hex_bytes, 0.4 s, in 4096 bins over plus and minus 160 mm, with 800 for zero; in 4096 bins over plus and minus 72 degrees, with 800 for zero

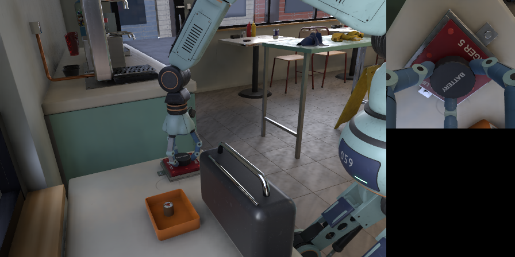R -62 417 772, -1 100 0, 55 0 -84, 49, tips 0 -30 146, 30 17 146, -29 17 146. Base. Camera 458, -2 39 92, 100 6 0

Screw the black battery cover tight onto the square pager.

8107FC8027FC807D23C288008008007F280B806800800800800800800
